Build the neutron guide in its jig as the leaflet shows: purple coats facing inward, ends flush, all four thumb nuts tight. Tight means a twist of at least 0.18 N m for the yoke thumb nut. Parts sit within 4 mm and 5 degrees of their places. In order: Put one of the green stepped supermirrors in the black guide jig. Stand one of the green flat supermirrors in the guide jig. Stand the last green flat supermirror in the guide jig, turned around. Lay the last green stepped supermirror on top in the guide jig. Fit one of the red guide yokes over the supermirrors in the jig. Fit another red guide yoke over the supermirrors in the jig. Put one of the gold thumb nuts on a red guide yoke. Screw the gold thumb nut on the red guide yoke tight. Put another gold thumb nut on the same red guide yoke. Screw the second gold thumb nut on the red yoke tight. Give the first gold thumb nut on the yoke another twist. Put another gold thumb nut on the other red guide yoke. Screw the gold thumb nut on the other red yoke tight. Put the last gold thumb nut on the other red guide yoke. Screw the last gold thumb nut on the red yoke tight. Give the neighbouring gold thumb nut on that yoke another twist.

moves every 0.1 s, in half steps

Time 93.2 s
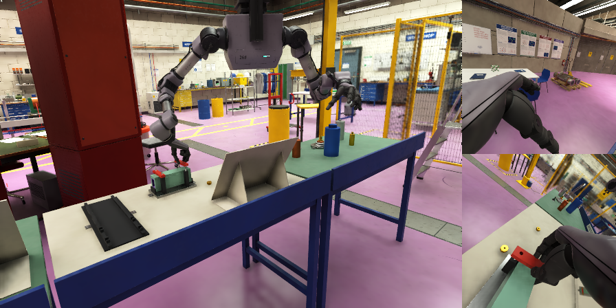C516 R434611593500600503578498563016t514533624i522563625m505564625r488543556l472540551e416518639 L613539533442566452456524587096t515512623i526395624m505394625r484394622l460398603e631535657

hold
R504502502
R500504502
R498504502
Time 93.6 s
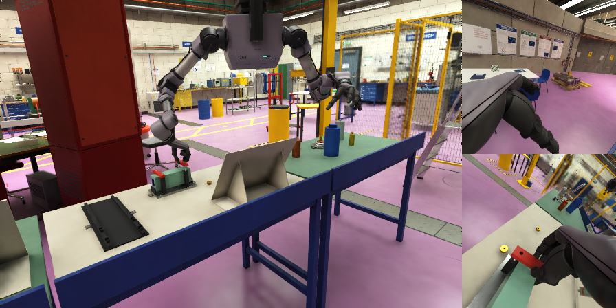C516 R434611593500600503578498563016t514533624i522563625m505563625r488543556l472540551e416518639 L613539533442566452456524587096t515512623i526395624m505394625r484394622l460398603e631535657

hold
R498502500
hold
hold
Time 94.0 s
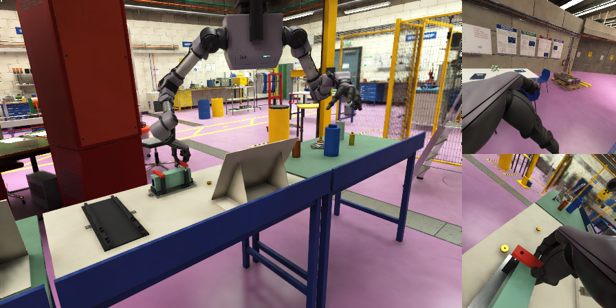C516 R434612593500600503578498563016t514533624i522563625m505563625r488543556l472540551e416518639 L613539533442566452456524587096t515512623i526395624m505394625r484394622l460398603e631535657

R500490500
R500480500t506534484
R500474500
R500476500
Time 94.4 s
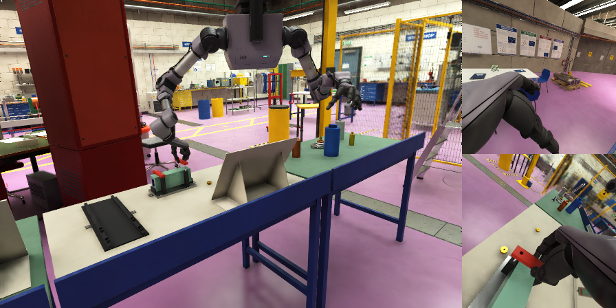C516 R434608593499600503578499563016t515533624i522563625m505563625r488543556l472540551e413515639 L613539533442566452456524587096t515512623i526395624m505394625r484394622l460398603e631535657

R500486500
hold
hold
hold
hold
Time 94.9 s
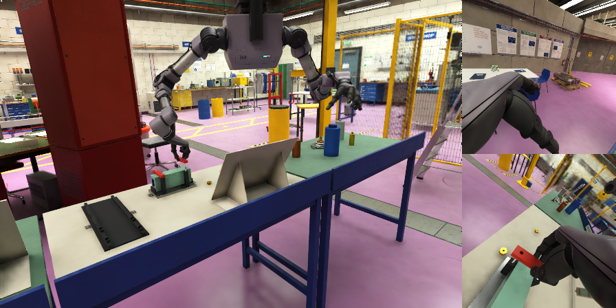C516 R434607593500600503578498563016t515533624i522563625m505563625r488543556l472540551e412513639 L613539533442566452456524587096t515512623i526395624m505394625r484394622l460398603e631535657

R500508500498500498500
R502518502
R502520502498500500500
R502516500
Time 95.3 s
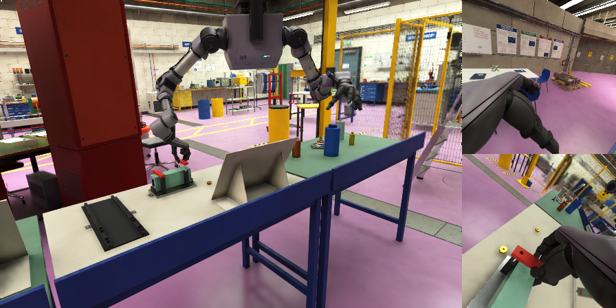C516 R434610594500600502578499563016t515533624i522563625m505563625r488543556l472540551e414515639 L613539533442566452456524587096t515512623i526395624m505394625r484394622l460398603e631535657

R498512500
R500512500
hold
hold
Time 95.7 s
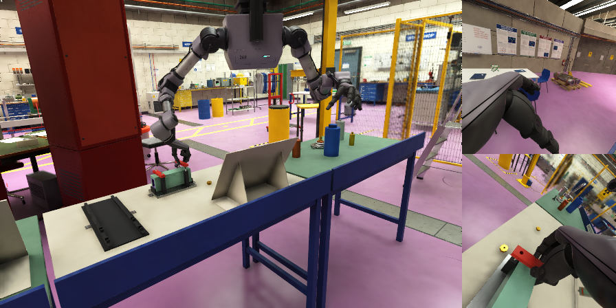C516 R434612594500600502578499563016t515533624i522563625m505563625r488543556l472540551e416518640 L613539533442566452456524587096t515512623i526395624m505394625r484394622l460398603e631535657

R498500500
hold
R500502500
R500510500
R498520500
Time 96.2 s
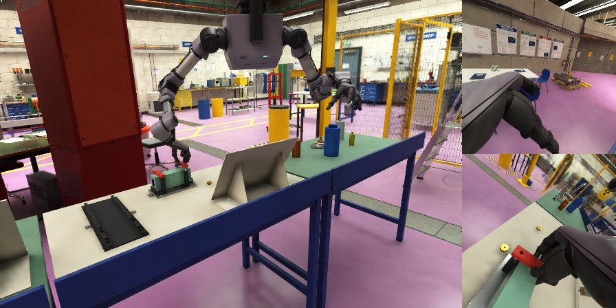C516 R434613594500600502578499563016t515533624i522563625m505563625r488543556l472540551e417518640 L613539533442566452456524587096t515512623i526395624m505394625r484394622l460398603e631535657

R498524500
R500522498
R500518498
R500514500
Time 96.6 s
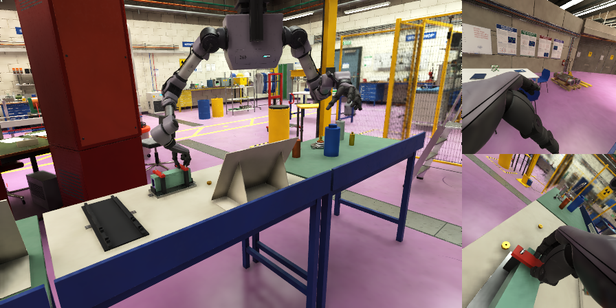C516 R434618594500600502578499563016t515533624i522563625m505563625r488543556l472540551e421523639 L613539533442566452456524587096t515512623i526395624m505394625r484394622l460398603e631535657

R500508500
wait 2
Rt502518494i499490497m500491496
Rt500501500i500499500m500499500
Rt500499500i500501500m500501500
hold
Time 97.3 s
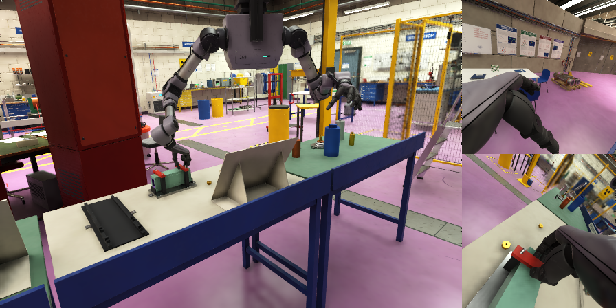C516 R434618594500600502578499563019t515531625i522565626m505565625r488543556l472540551e422524639 L613539533442566452456524587096t515512623i526395624m505394625r484394622l460398603e631535657

Rt500500499i500501500m500501500
Rt500499500
Rt500495500i500504500m500504500
Rt500491500i501507500m500507500r500498504l500499504
Rt500490500i501505500r500497506l501497505
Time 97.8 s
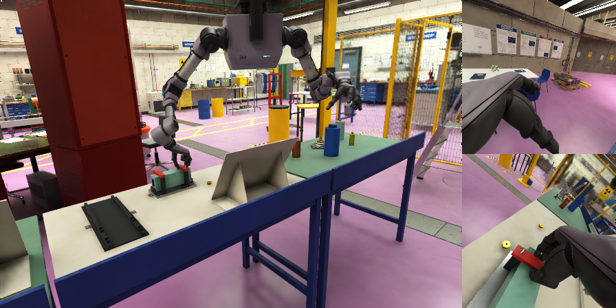C516 R434618593500600502578499563030t515526624i523571626m505571625r488542558l472539553e422524639 L613539533442566452456524587096t515512623i526395624m505394625r484394622l460398603e631535657

Rt500492500i500501500m500502500r500497507l501498506
R500492500t500495500i500498500m500498500r500499506l500499504
R502478500l500500503
R514462500500498500500t500498500i500502500m500502500l500500502
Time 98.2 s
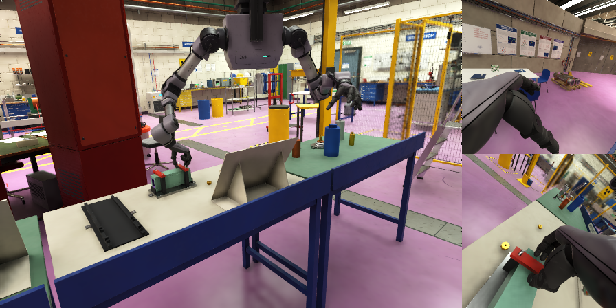C516 R434615593500600502578499563036t515519624i523570626m505570625r489540565l473538558e420522640 L613539533442566452456524587096t515512623i526395624m505394625r484394622l460398603e631535657

R538450501498496500500t500500501i500503500r500500501
R566460504498492500500t500501500
R586486505500490498500
R594520505500488498500t500501500
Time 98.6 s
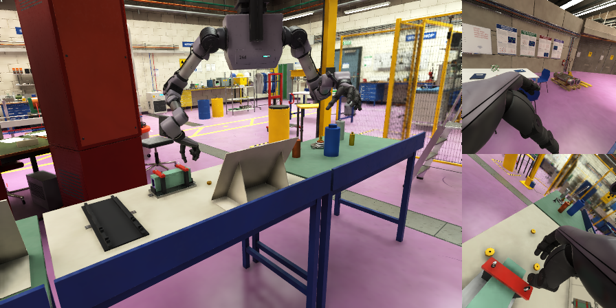C516 R448609594500600501574499567038t515520624i523573626m505573625r489540566l473538559e422522644 L613539533442566452456524587096t515512623i526395624m505394625r484394622l460398603e631535657

R592546503498488500500
R582560503500490500500
R572562502500492500500
R558554502500492500500
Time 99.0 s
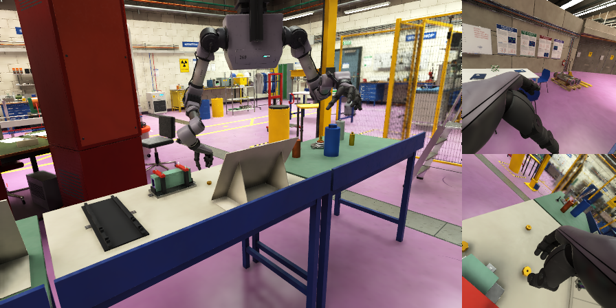C516 R464621595501600500569499572038t515520625i523573626m505573625r489540566l473538559e447538646 L613539533442566452456524587096t515512623i526395624m505394625r484394622l460398603e631535657

R542540503
R522524501
R508510500
R502502500
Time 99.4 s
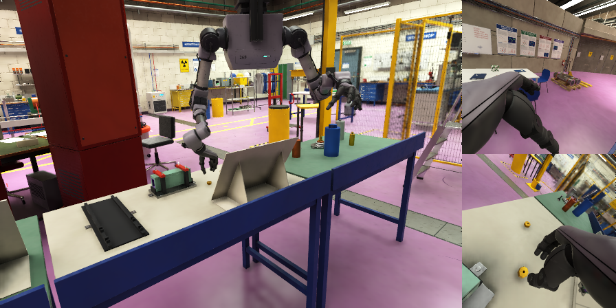C516 R468626595500600500568500573038t515520625i523573626m505573625r489540566l473538559e457542645 L613539533442566452456524587096t515512623i526395624m505394625r484394622l460398603e631535657

hold
R500500500500498500500
hold
hold
R500514500
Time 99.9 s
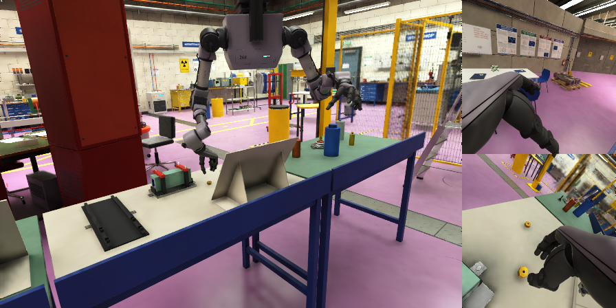C516 R469626595500600500567500574038t515520625i523573626m505573625r489540566l473538559e457542645 L613539533442566452456524587096t515512623i526395624m505394625r484394622l460398603e631535657

R500530500
R500546500
R498554498498500502500
R498550498
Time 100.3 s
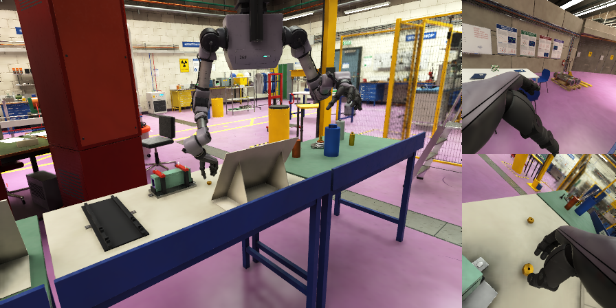C516 R468634595500600500568500574038t515520625i523573626m505573625r489540566l473538559e460544641 L613539533442566452456524587096t515512623i526395624m505394625r484394622l460398603e631535657

R500542500
R500530500
R500524500
R500514500
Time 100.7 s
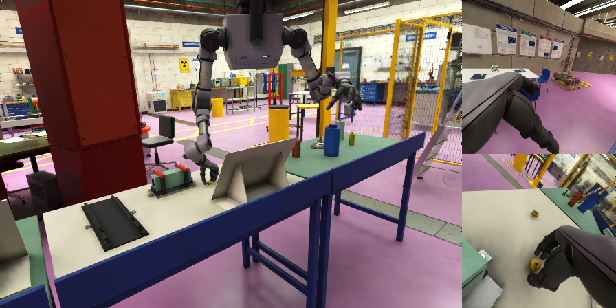C516 R468641595500600500567500574038t515520625i523573626m505573625r489540566l473538559e463545637 L613539533442566452456524587096t515512623i526395624m505394625r484394622l460398603e631535657

hold
hold
Rt500502500i500497500m500498500
Rt500505500i499494500m500495500
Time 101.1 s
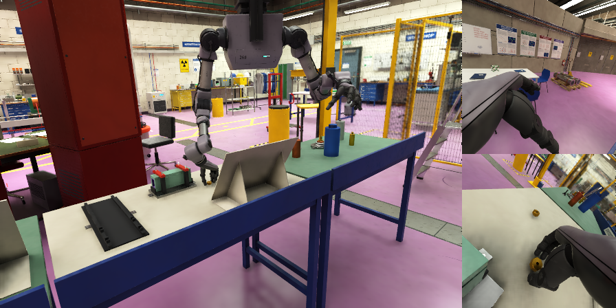C516 R468642595500600499567501574036t515521625i523572626m505572625r489540566l473538559e463545637 L613539533442566452456524587096t515512623i526395624m505394625r484394622l460398603e631535657

Rt500505500
Rt500505500i499494500m500495500
Rt500505500i499494500m500495500
Rt500504500i499494500m500495500
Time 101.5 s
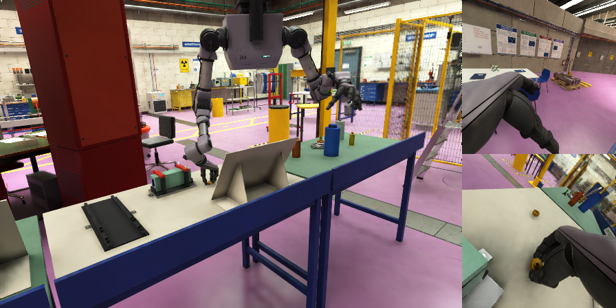C516 R468642595500600499567501574023t515527625i522565626m505565625r489540566l473538559e463545637 L613539533442566452456524587096t515512623i526395624m505394625r484394622l460398603e631535657

Rt500502500i500498500m500495500
Rt500499500i500499499m500495500
Rm500495500
Rt501515496i499490498m500495498r500500499l500500499
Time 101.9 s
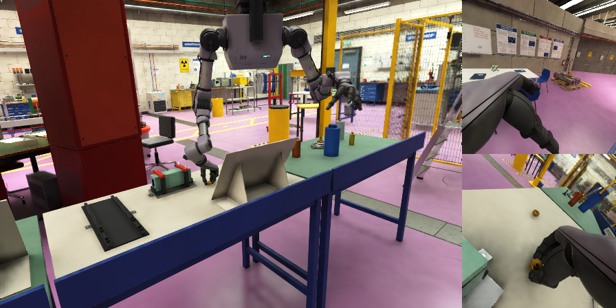C516 R468642595500600499567501574022t515526625i522563625m505561626r489540566l473538559e463545637 L613539533442566452456524587096t515512623i526395624m505394625r484394622l460398603e631535657

Rt502527491i499486496m500492495r500500497l500500497
hold
Rt503527491i499485495m500490495r500500497l500500498
Rt504527490i499484494m500489495r500500497l500500498
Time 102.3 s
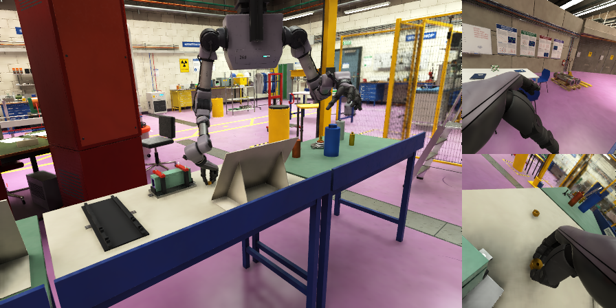C516 R468642595500600499567501574018t514529624i522563626m505561625r489540562l473538556e463545637 L613539533442566452456524587096t515512623i526395624m505394625r484394622l460398603e631535657

Rt505527490l500500498
Rt505528490r500500497l500500498
Rt505528489i499483494m500488495l500501498
R500498500t505529489r500501497l500501498
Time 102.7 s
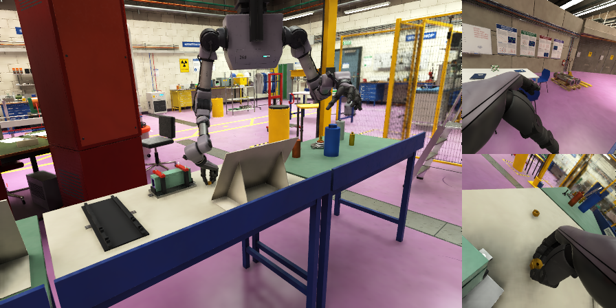C516 R468642595500600499567501574018t514529624i522563626m505561625r489540559l473538553e463545637 L613539533442566452456524587096t515512623i526395624m505394625r484394622l460398603e631535657

R500482500t505530488i499482493m500488494l500501498
R498462500r500501498l500501498
R496432500t505531487i498481493m500487494r500501499
R490412498500498500500t506533486i498480492r500501499l500501499
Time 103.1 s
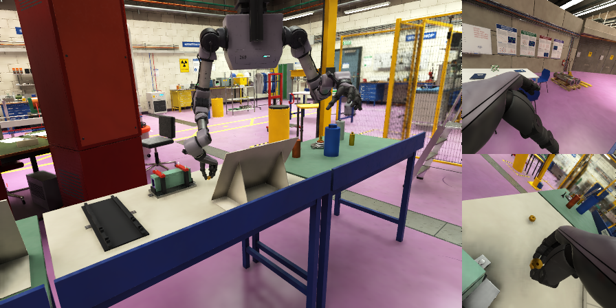C516 R468632594499600499567501574017t514530624i522563626m505561625r488542557l472539551e460544641 L613539533442566452456524587096t515512623i526395624m505394625r484394622l460398603e631535657

R470406491500490500500t506535484i498479491m500485493r500502499
R444412484502480500500
R423424477502474498500
R415436475502472498500
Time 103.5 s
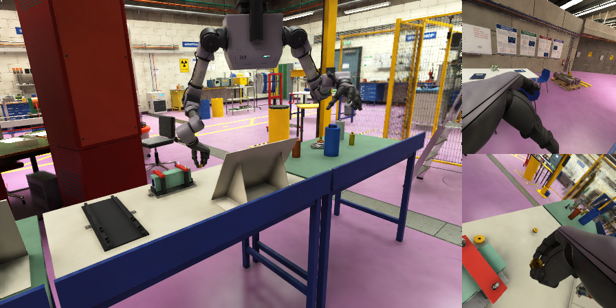C516 R456615591500600499556501583017t515530624i522563626m505561625r488543556l472540551e447539644 L613539533442566452456524587096t515512623i526395624m505394625r484394622l460398603e631535657

R411440475500470500500
R419446477500472500500
R437458482500478500500
R458474489502486500500
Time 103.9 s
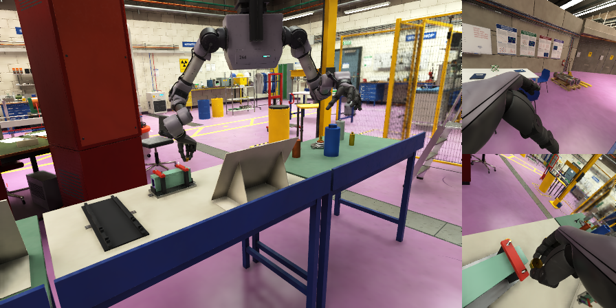C516 R441605587500600499541501591017t515530624i522563626m505561625r488543556l472540551e430531638 L613539533442566452456524587096t515512623i526395624m505394625r484394622l460398603e631535657

R480488495502492500500
hold
hold
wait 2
R502512498
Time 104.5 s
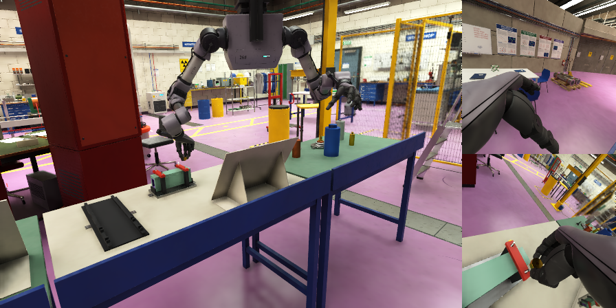C516 R439604587500600500539500592017t515530624i522563626m505561625r488543556l472540551e428529637 L613539533442566452456524587096t515512623i526395624m505394625r484394622l460398603e631535657

R502526496
R502530498
R500526498
R500518500
